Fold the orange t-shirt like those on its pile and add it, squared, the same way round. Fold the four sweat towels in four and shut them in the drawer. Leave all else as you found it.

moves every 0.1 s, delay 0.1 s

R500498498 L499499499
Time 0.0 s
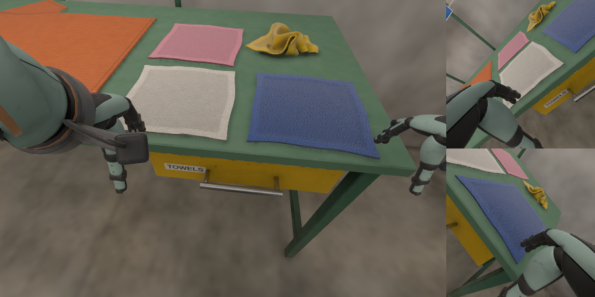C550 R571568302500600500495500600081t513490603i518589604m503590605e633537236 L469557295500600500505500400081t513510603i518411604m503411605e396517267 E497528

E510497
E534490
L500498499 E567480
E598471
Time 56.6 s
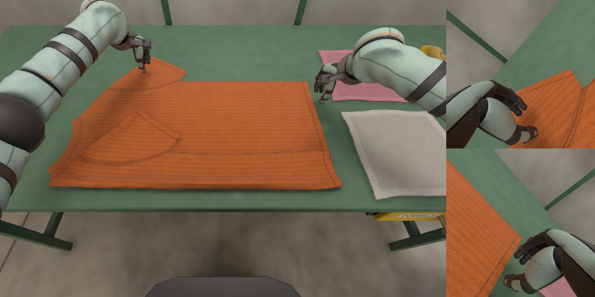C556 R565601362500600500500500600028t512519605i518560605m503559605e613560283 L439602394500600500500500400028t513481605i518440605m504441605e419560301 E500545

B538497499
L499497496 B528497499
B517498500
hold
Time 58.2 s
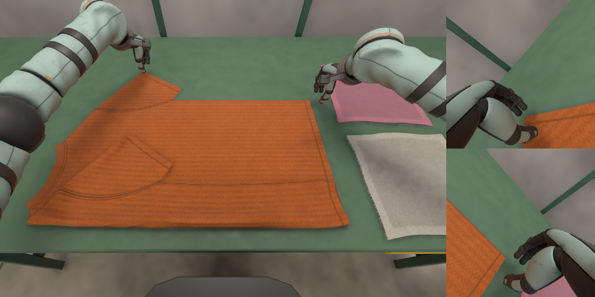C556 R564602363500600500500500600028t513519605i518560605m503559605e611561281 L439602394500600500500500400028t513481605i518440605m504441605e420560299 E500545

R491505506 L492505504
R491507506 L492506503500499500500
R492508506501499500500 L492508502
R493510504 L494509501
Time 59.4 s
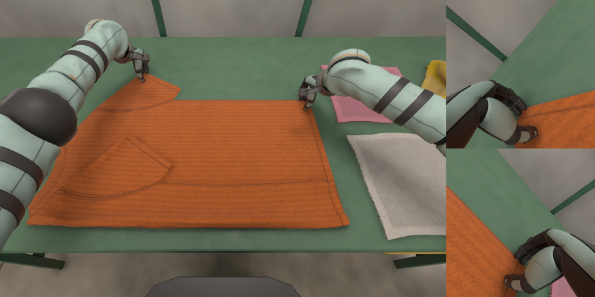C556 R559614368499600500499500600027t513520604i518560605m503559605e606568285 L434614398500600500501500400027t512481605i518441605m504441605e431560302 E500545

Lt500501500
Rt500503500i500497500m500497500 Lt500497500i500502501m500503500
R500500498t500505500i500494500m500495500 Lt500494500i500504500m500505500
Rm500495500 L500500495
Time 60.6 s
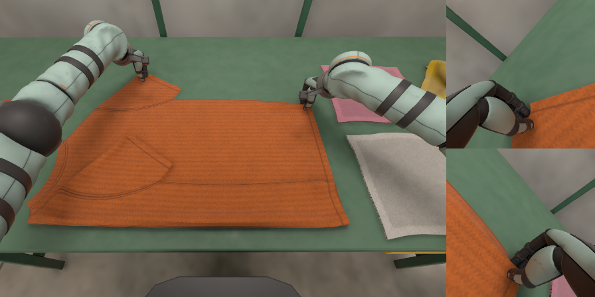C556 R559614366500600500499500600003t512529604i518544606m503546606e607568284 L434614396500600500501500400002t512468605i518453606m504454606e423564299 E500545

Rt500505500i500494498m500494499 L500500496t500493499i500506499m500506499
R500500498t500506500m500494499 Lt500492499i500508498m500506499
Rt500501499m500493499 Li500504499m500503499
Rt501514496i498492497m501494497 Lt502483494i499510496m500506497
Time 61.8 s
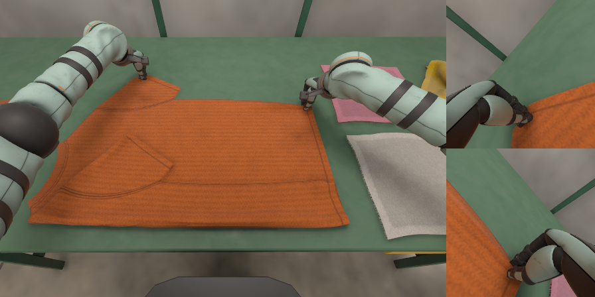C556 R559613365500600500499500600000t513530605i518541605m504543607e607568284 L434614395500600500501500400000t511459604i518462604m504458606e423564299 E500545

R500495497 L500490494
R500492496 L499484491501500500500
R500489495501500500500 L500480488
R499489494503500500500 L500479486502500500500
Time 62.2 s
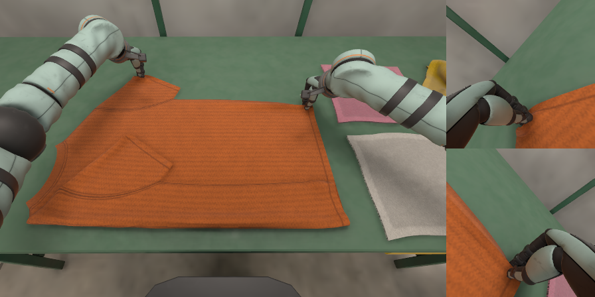C556 R559611363500600501499499600000t513530605i518541605m504543607e609566282 L434608392500600501501501400000t511458604i518463604m503457606e415564296 E500545

R499491493504500500500 L500481485504500500500
R500493493504500500500 L500483485504500499500
R500494494503500500500 L500485484503500499500
R500496495503500500500 L500487486503500500500
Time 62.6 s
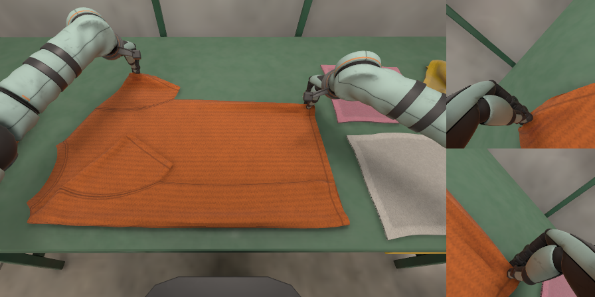C556 R559608361500600506499494600000t513530605i518541605m504543607e611566280 L434601386500600507502507400000t511458604i518463604m503457607e405566291 E500545

R500497495 L500490489
R500498497501500500500 L500495493e496497499
hold
R500499499
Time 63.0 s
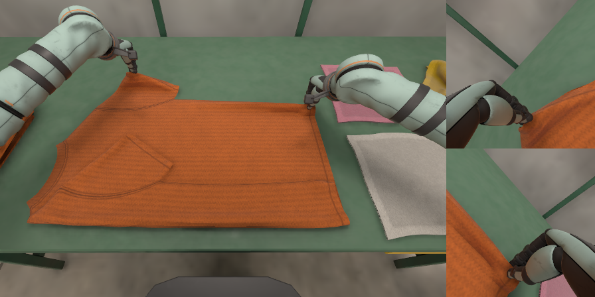C556 R559608361500600508499492600000t513530605i518541605m504543607e612566279 L434598384500600508502508400000t511458604i518463604m503457607e402565290 E500545

hold
hold
hold
R500497497501500500500 L501493494502500500500
R500495495503500500500 L501487489503500500500
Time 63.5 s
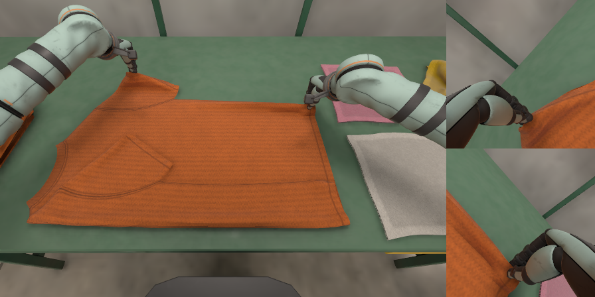C556 R559607360500600509499491600000t513530605i518541605m504543607e612566279 L434597383500600509501509400000t511458604i518463604m503457607e401565289 E500545

R500493493504499500500 L500483485503500500500
R500492492504500500500 L500480481504500500500
R500492491504500500500 L499478477504500500500
R500492490505500500500 L499477475504500500500
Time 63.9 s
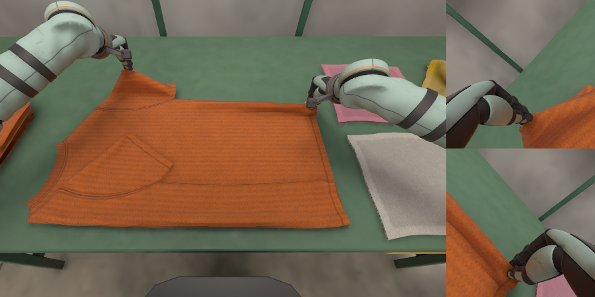C556 R559605357500599515499485599000t513530605i518541605m504543607e615565276 L434589375500599515501515401000t511458604i518463604m503457607e394563284 E500545

R500492490505500500500 L500478474505500500500
R500493490505500500500 L500479473505500500500
R500493489505500500500 L500480472505500500500
R500493489505500500500 L500481471505500500500
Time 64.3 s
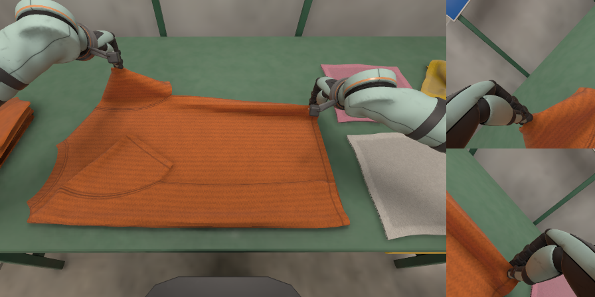C556 R559602353500597523499477597000t513530605i518541605m504543607e618565273 L434581364499597524501524403000t511458604i518463604m503457607e386560277 E500545

R500494488505500500500 L500482470504500499500
R500495488505500500500 L501483470504501499500
R500496489505500500500 L500485472504500500500
R500496490505500500500 L500488474504500500500
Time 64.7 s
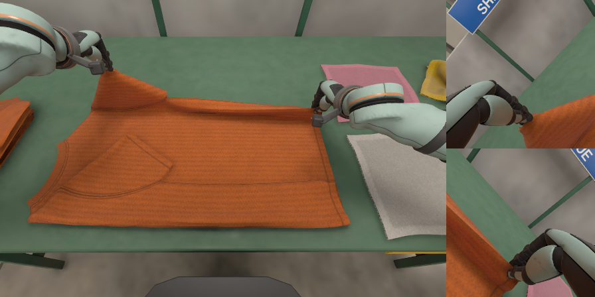C556 R559600349499595530499470595000t513530605i518541605m504543607e621566269 L434574352500595530501530405000t511458604i518463604m503457607e379556269 E500545

R500496492504500500500 L500490479503500500500
R500497494502500500500 L500493484502500500500
L500495491
R500499498
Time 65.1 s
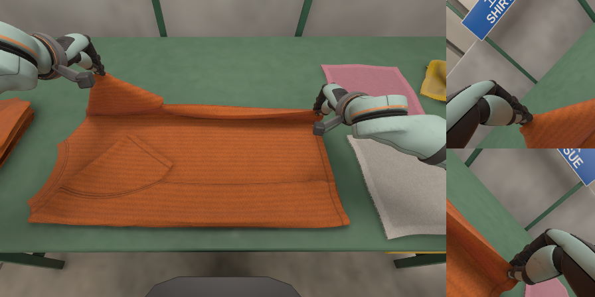C556 R559599347499594534499466594000t513530605i518541605m504543607e622566267 L435571345500594534501534406000t511458604i518463604m503457607e376554265 E500545

hold
hold
hold
hold
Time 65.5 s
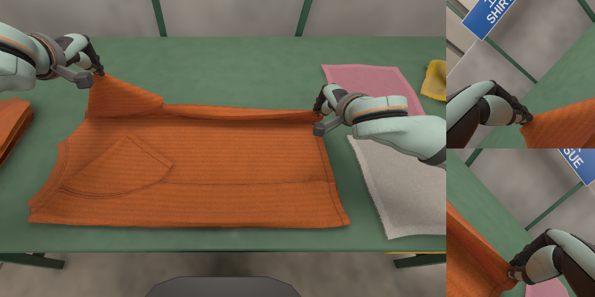C556 R559599347499594534499466594000t513530605i518541605m504543607e622566267 L435571345500594534501534406000t511458604i518463604m503457607e376554265 E500545

hold
hold
L501498500
hold
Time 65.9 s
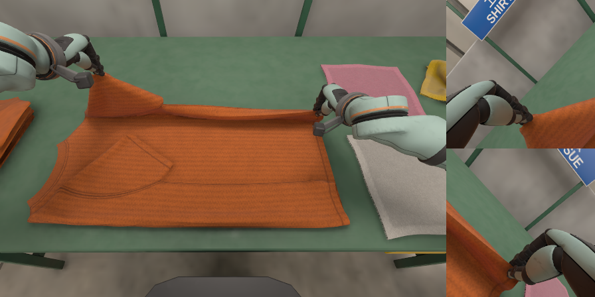C556 R559599347500594534499466594000t513530605i518541605m504543607e622566267 L435571345500594534501534406000t511458604i518463604m503457607e376554265 E500545

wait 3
R500498500
R501498501e499497502 L500499500 B499500500
R500499502 L500499502 B497500500
R500498503501500500500 L500498503 B495500500
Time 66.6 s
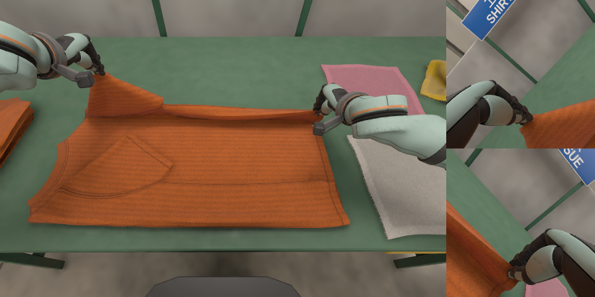C556 R560600347500594534499466594000t513530605i518541605m504543607e622566267 L435571346500594534501534406000t511458604i518463604m503457607e376554265 E500545

R500498504 L499498504 B494500500
R500498506 L499497506 B493500500
R500499507 L500498508 B492500500
R500499508 L501499508 B491500500
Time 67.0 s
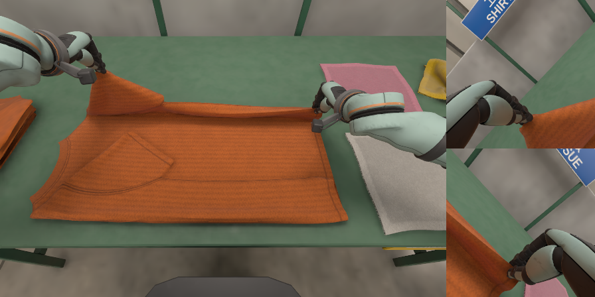C556 R559600350500594534499466594000t513530605i518541605m504543607e621566269 L434571349500594534501534406000t511458604i518463604m503457607e377555267 E500545

R500498510 L500498509 B489500500
R500498511 L500498510 B488500500
R500498511 L500498510501500500500 B487500499
R500498512 L500498512 B487500499
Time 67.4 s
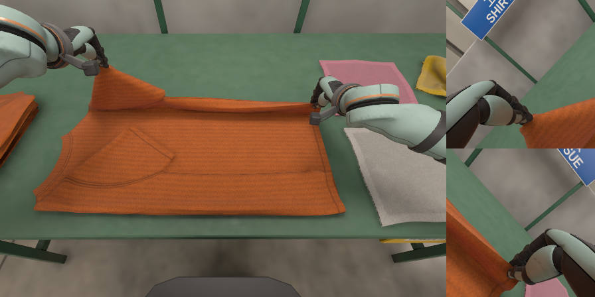C556 R559600355500594534499466594000t513530605i518541605m504543607e618567271 L435571354500594534501534406000t511458604i518463604m503457607e379556269 E500545

R500498513 L500498513 B486500500
R500498514 L500499514 B485500500
R499498514 L499498514 B485499500
R499498514 L500497514 B484499500
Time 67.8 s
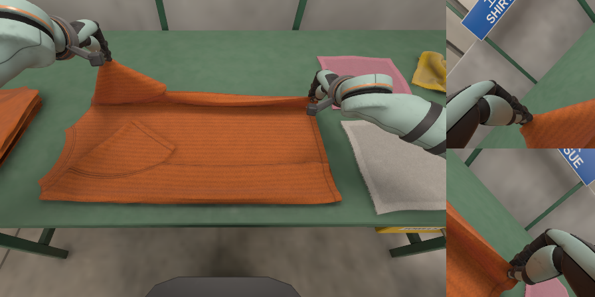C556 R559600362500594534499466594000t513530605i518541605m504543607e616568274 L434571360500594534501534406000t511458604i518463604m503457607e382558273 E500545

R500499515 L500498515 B484500500
R500498515 L500498514 B484500499
R499498515 L499499515 B484500499
R500498515 L500499515 B484500500
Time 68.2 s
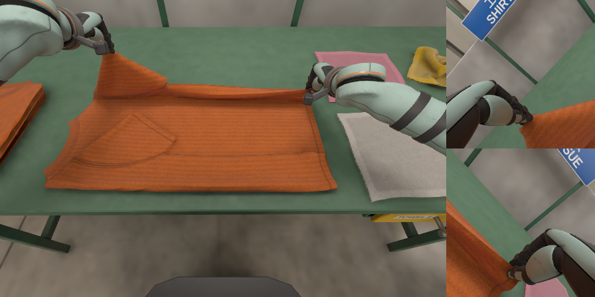C556 R559600369500594534499466594000t513530605i518541605m504543607e612568278 L434571367500594534501534406000t511458604i518463604m503457607e386559277 E500545

R500498515 L500498514 B484500500
R500498514e491497510 L500498514 B484500500
R500498514 L500497514 B484500500
R500498513 L500498513 B485500500
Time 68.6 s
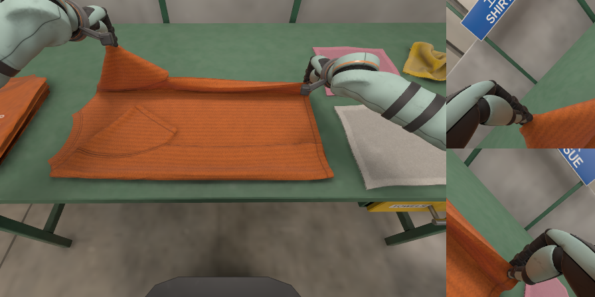C556 R559600376500594534499466594000t513530605i518541605m504543607e608567282 L434571374500594534501534406000t511458604i518463604m503457607e390559281 E500545

R500498513 L500498513 B486500500
R500498513 L500498513 B487500500
R500498512 L500499511 B487500499
R500498510 L500498510 B488500499
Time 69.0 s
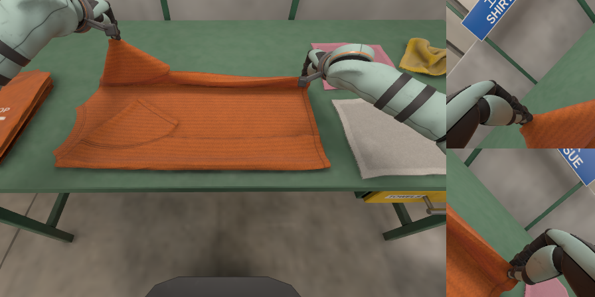C556 R559600383500594534499466594000t513530605i518541605m504543607e604567285 L434571381500594534501534406000t511458604i518463604m503457607e394559284 E500545

R500498508 L500497509 B489500500
R500498508 L500498508 B490500500
R500498507 L500499507 B492500500
R500498506 L500498506 B493499500
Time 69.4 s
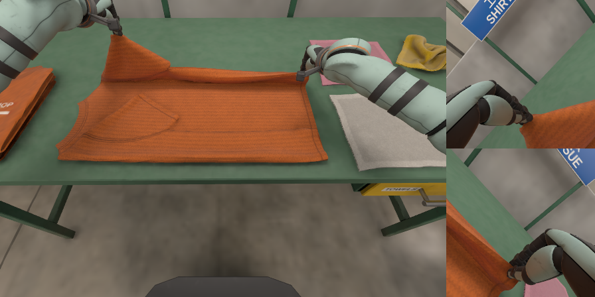C556 R558600387499594534499466594000t513530605i518541605m504543607e601567288 L434571385500594534501534406000t511458604i518463604m503457607e396558287 E500545

R500499505 L500499505 B494499500
R500499503 L501498502 B496500500
R500498502 L500498501 B497500500
L499499501
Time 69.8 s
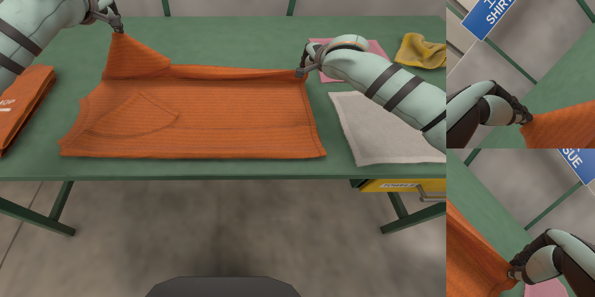C556 R558600390499594534499466594000t513530605i518541605m504543607e599567289 L433571387500594534501534406000t511458604i518463604m503457607e398558288 E500545

hold
hold
hold
hold
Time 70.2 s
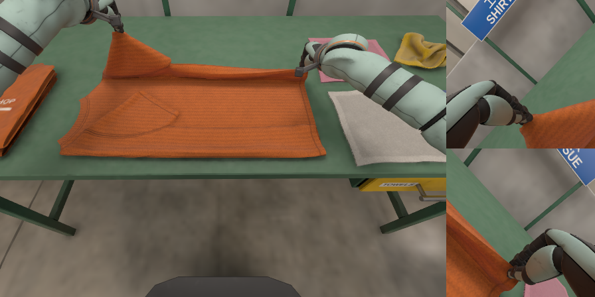C556 R558600390500594534499466594000t513530605i518541605m504543607e600566289 L433571388500594534501534406000t511458604i518463604m503457607e398558288 E500545

hold
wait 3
L500499498
R500498497501500500500 L500501493501500500500
R500498495503500500500 L500502487502500500500
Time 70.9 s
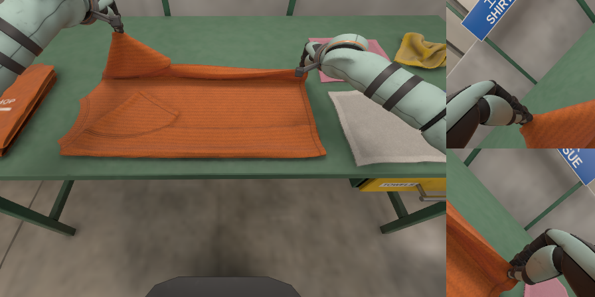C556 R558600389500594535499465594000t513530605i518541605m504543607e600567289 L433572387500594535501535406000t511458604i518463604m503457607e397559287 E500545

R500499493504500500500 L501505482503500500500
R500500493505500500500 L501507478504500500500
R500501492506500500500 L500510475505500500500
R500500491507500500500 L500513473505500500500
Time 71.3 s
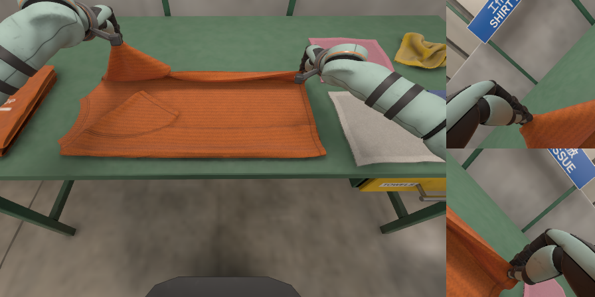C556 R558600387500591542499458591000t513530605i518541605m504543607e602570286 L434575378499591541501541409000t511458604i518463604m503457607e390563281 E500545

R501501490507499500500 L501514472505500500500
R501502490507499500500 L501515472506499500500
R500503490507500500500 L500516472506499500500
R500503491507500501500 L500517473506500500500
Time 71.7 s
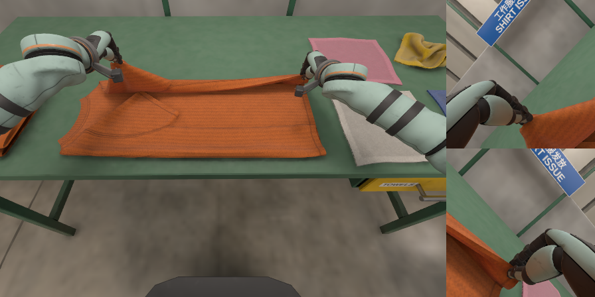C556 R559602383499586551498449586000t513530605i518541605m504543607e605575282 L434583366499587549502549413000t511458604i518463604m503457607e384570271 E500545

R500502491507500501500 L501519474505500500500
R500503491508500500500 L500519475505500500500
R500504492508500500500 L500520476506500500500e494515479
R500504492508500500500 L501521477506500501500
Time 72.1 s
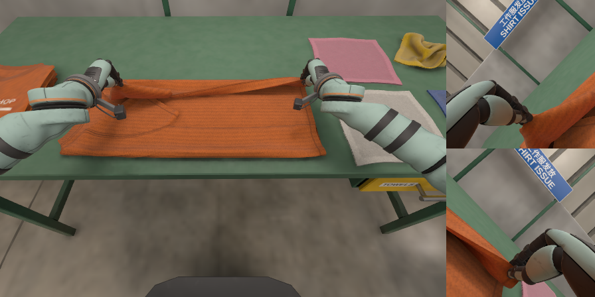C556 R558603380498580561499439580000t513530605i518541605m504543607e607581277 L434592356499582557502557418000t511458604i518463604m503457607e380577260 E500545

R501504492507500500500 L501522478505500501500
R500505492507500500500 L500522479505500500500
R500505493506500500500e498510493 L500520482504500500500
R501505494504500500500 L501518485503500500500
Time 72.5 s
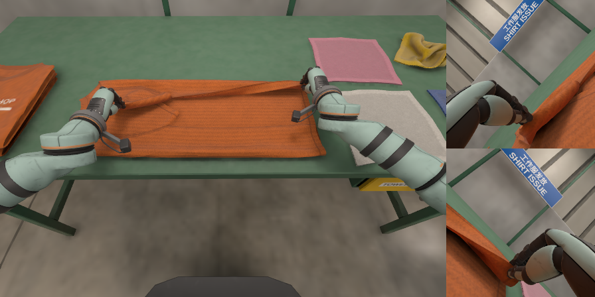C556 R558606378498573568499432573000t513530605i518541605m504543607e607587272 L434601347499578563502563422000t511458604i518463604m503457607e380585251 E500545

R501505495503500500500 L500515488
R500504496502500500500 L500511491501500500500
R500501498 L500505495
R500499499501500500500
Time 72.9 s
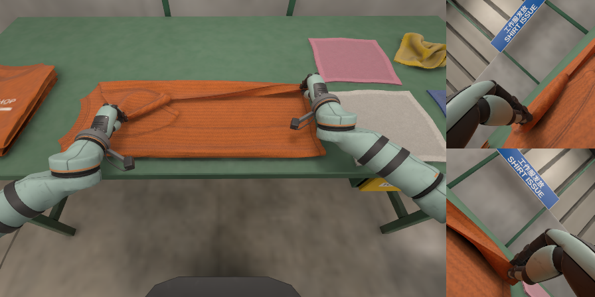C556 R559608377498571570499430571000t513530605i518541605m504543607e606589271 L434607343499577564501564423000t511458604i518463604m503457607e380589246 E500545

hold
hold
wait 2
R501499498 L500499496
R501499497 L500499492
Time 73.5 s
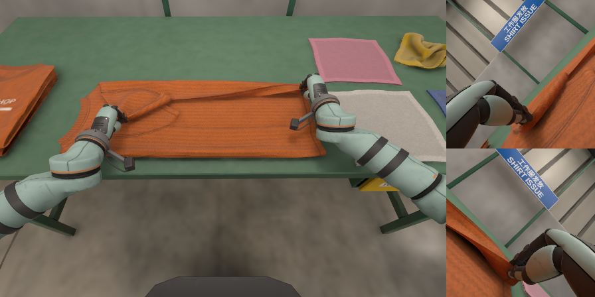C556 R559608376498571571499429571000t513530605i518541605m504543607e606590270 L434607343499577564502564423000t511458604i518463604m503457607e380589246 E500545

R500498496 L499499490
R500498496 L499499489
R500498496 L499499489e497497495
R500499497 L499499491
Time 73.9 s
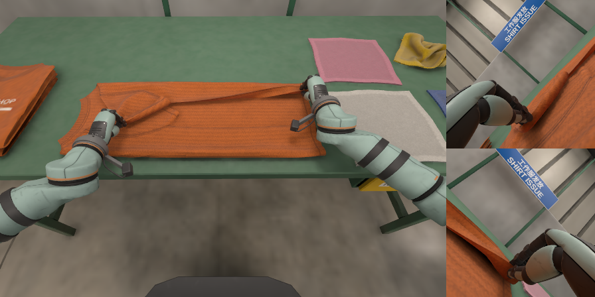C556 R559608375498571571499429571000t513530605i518541605m504543607e607590269 L434607339499577564502564423000t511458604i518463604m503457607e379588243 E500545

R500499498
L500499498
hold
hold
Li497516491
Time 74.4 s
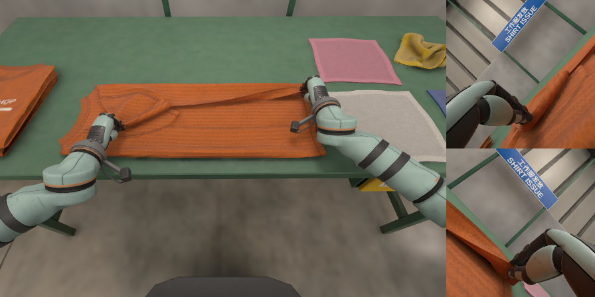C556 R559608375498571571499429571000t513530605i518541605m504543607e607590269 L434607338499577564502564423000t511458604i518463604m503457607e378588242 E500545

Rt503524489i499487494m500494495 Lt504482491i498508495m501507495
Rt501504497i500505500m499509500 Lt503504499i501492501m500493498
Rt500487500i501517501m499518499 Lt502524501i500477502m500485499
Rt501483500i502521500 Lt502527501i499476502m500482499
Rt501481500i502519499m500512499 Lt502527502m500486500
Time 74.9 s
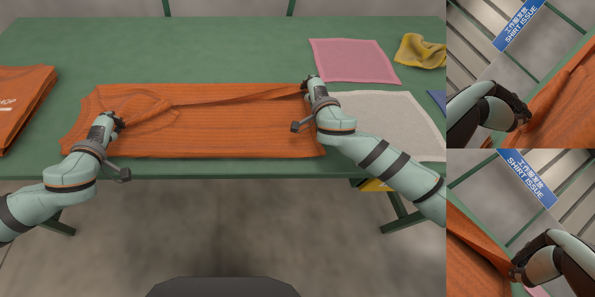C556 R559608375498571571499429571020t512523605i517554606m503557606e607590269 L434607338499577564502564423014t512472604i519447605m503444605e378588242 E500545

Rt500491500i500510499m500506499 Lt501513500i499490500
Rt500498500i500503500 Lt500505500
Rt500501500
hold
hold
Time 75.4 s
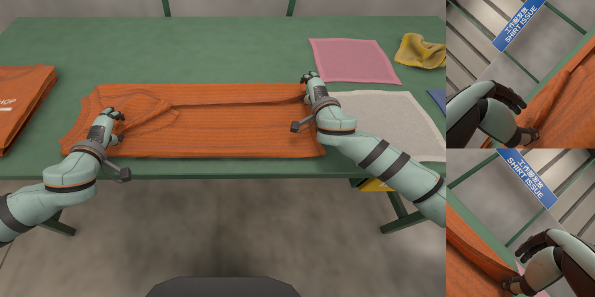C556 R559608375498571571499429571035t513515604i518563606m503563605e607590269 L434607338499577564502564423035t513485605i518437605m503437605e378588242 E500545

hold
R501497492499500500500 L500494500498500500500t500504500i500496500m500496500
R501496484498500500500 L500489501494500500500t500506500i500493500m500493500
R501495479497500500500 L501486503491500500500t500506500m500494500
R500494476496500500500 L501484505489501500500
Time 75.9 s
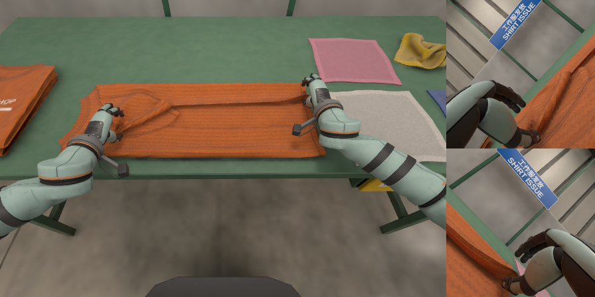C556 R559607369498573569499431573035t513515604i518563606m503563605e610590266 L434604339499582558502558418045t513489605i518432605m503431605e377584246 E500545

R499493478495500500500e511492495 L499486506488504501500
R498491482493500500500 L499489507488507502500
R496491485491500500500 L498492510488509502500
R495490487490500500500 L498492511489510502500
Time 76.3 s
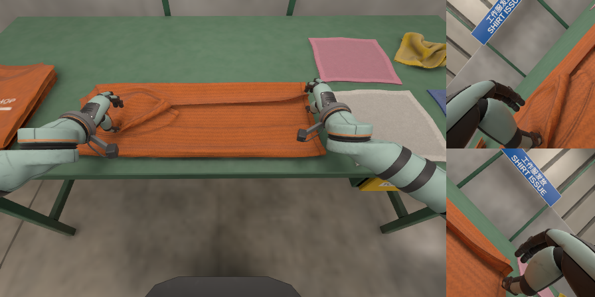C556 R558604361498579561499439579035t513515604i518563606m503563605e614585264 L433600342501591542492542409048t513491605i518430605m503430605e374572253 E500545

R495489488490500500500 L497493512489511502500
R494488488490500500500 L497493513489511502500
R493487490490500499500 L497494515489511502500
R493487492490500499500 L496495516489511502500
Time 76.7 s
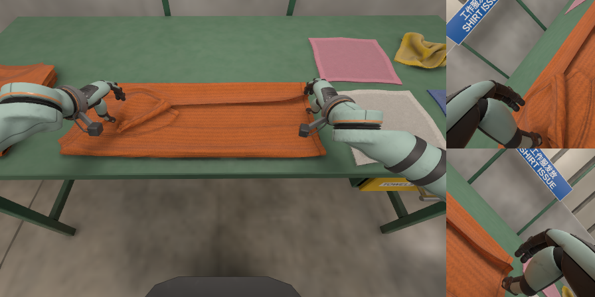C556 R555600355499588548498452588035t513515604i518563606m503563605e615581268 L432598348504597525475525406048t513491605i518430605m503430605e374561260 E500545

R493487494491500500500 L496496516490510502500
R493488496492500500500 L497496515491509502500
R494490497493500500500 L498497513493507501500
R495491497495500500500 L498498510495505501500
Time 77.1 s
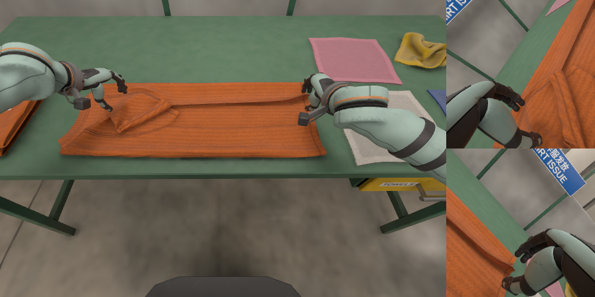C556 R552596353500593536498464593035t513515604i518563606m503563605e613577272 L430597354504599511462512408048t513491605i518430605m503430605e378557267 E500545

L499498504497503501500
hold
hold
L500498499
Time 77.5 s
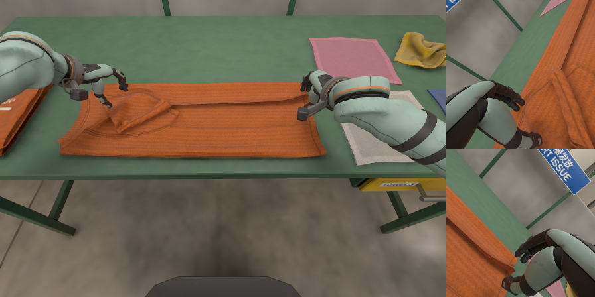C556 R552595353500594535498465594035t513515604i518563606m503563605e613576273 L430597356504600508460509409048t513491605i518430605m503430605e379557269 E500545

hold
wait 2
R501499500
hold
hold
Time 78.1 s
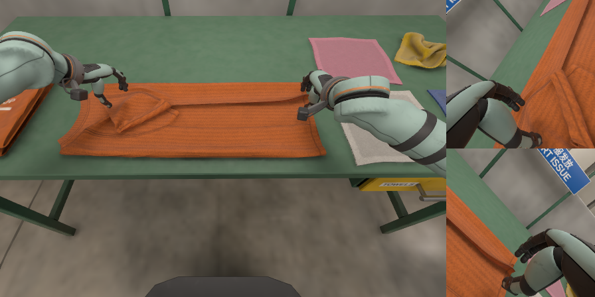C556 R552595353500594535498465594035t513515604i518563606m503563605e613576273 L430597356503600508460509409048t513491605i518430605m503430605e379557269 E500545

hold
R500498502499500501500 L501499500500501500500
R501498506498500501500 L503500500500502500500
R502499509497500500500 L503500500499503500500
R502499511497500500500 L503500501499504501500
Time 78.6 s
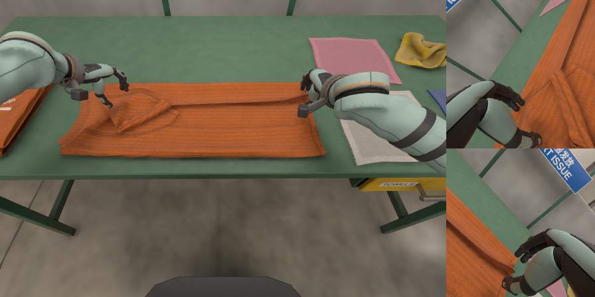C556 R552595355499595532498468595035t513515604i518563606m503563605e612575275 L431598356504600508458508410048t513491605i518430605m503430605e379558270 E500545

R502499512496500500500e495493510 L504501501499505501500
R503500513495500500500e494492510 L505501501499505501500
R503501515495500500500 L506502501499506501500
R503502517495500500500 L506503501499507501500
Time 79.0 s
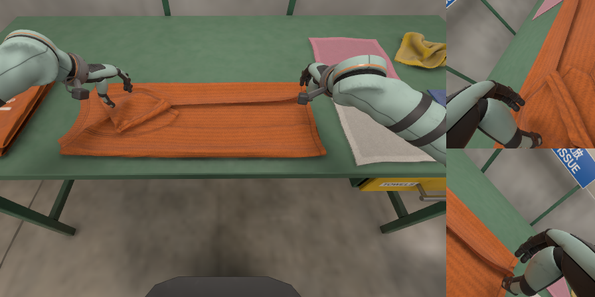C556 R553596361499597526498474597035t513515604i518563606m503563605e609573279 L432599357503600506451506413048t513491605i518430605m503430605e381559272 E500545

R504504518493500500500 L507505501499508501500
R505506518492500500500 L508506502498510501500
R505509517491500500500 L508507502498511501500
R506511515491500500500 L508509500498512502500
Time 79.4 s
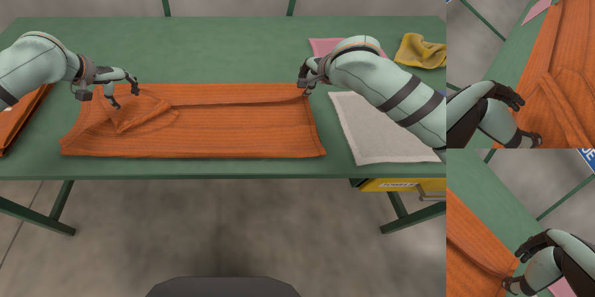C556 R555599369499599514498486599035t513515604i518563606m503563605e604571285 L435602358502600503439503421048t513491605i518430605m503430605e385561275 E500545

R505514509492500500500 L508510498498510501500
R505517504494500500500 L507510497499506501500
R504516501496500499500 L508509493500503501500
R503513498497500499500 L510506490500502500500
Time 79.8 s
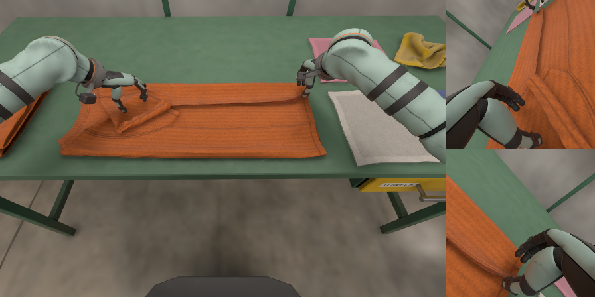C556 R557607373500600502498498600035t513515604i518563606m503563605e600572287 L439607357500600500429500429048t513491605i518430605m503430605e387564277 E500545

R501508492498500500500 L512503487
R500504486 L513501484
R501502483 L514499483
R501501483 L515499483
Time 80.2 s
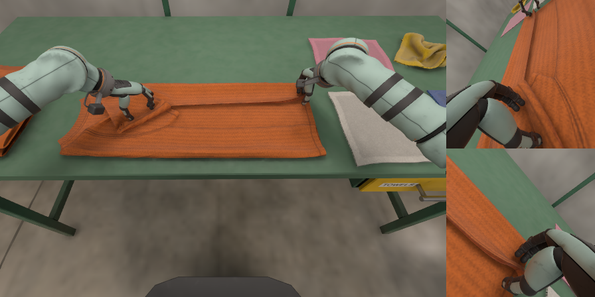C556 R557611369500600500498500600035t513515604i518563606m503563605e603573285 L444609352500600500428500430048t513491605i518430605m503430605e386565275 E500545

R500500484 L515499484
R500498486 L514498484500501500500
R501494490 L513494485500502500500
R500489493 L512490486500504500500
